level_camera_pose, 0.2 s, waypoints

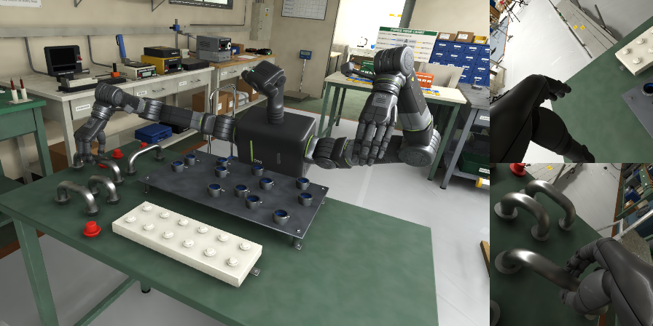R -467 488 981, 0 100 0, -42 0 -91, 19, tips 15 27 124, 24 61 125, 7 61 125, -10 40 62, -21 40 56. L 302 276 706, 0 100 0, 44 0 90, 96, tips 15 12 123, 21 -106 124, 4 -106 125, -13 -107 122, -28 -104 102. Base. Camera 1411, 4 43 90, 100 -8 0
R383622495500600500458500409019t500500500i500500500m500500500r500500500l500500500 L576569427500600500544500590096t500500500i500500500m500500500r500500500l500500500 B500500500

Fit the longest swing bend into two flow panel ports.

R388614494500600500466500406004t502517495i499493497m499491497r500500497l500500498
